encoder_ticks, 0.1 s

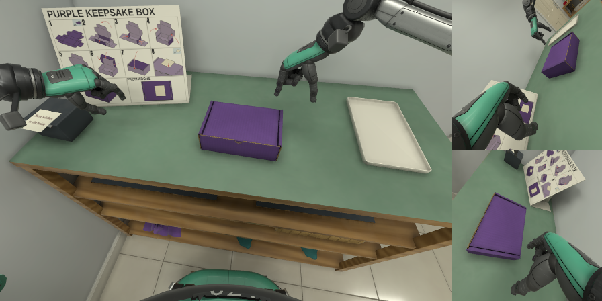R joints 92 43 -84 80 99 -69 -26, 572 -157 142, -8 -15 -99, 47 86 -17, 59, tips 15 -5 124, 15 94 127, 6 43 74, -10 40 66, -21 39 59. L joints 35 87 -37 105 131 -35 -69, 511 325 143, 39 -17 -90, -51 78 -37, 30, tips 15 -16 124, 15 -78 126, 6 -43 74, -10 -40 66, -21 -39 60. Torso joints 273. Base. Head 3 47. Camera 119 4 470, 61 3 -79, 5 -100 0
3096,2534,1097,2955,3171,1263,1749,59,15,-5,124,15,94,127,6,43,74,-10,40,66,-21,39,59,2444,3041,1622,3237,3542,1648,1258,30,15,-16,124,15,-78,126,6,-43,74,-10,-40,66,-21,-39,60,273,0,0,2048,2080,2584

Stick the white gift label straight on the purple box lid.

3095,2534,1097,2955,3170,1263,1750,59,15,-5,124,15,99,125,6,43,74,-10,40,66,-21,40,59,2451,3189,1521,3258,3833,1730,1077,30,15,-16,124,15,-77,126,6,-44,75,-10,-40,66,-21,-39,59,273,0,0,2048,2082,2584
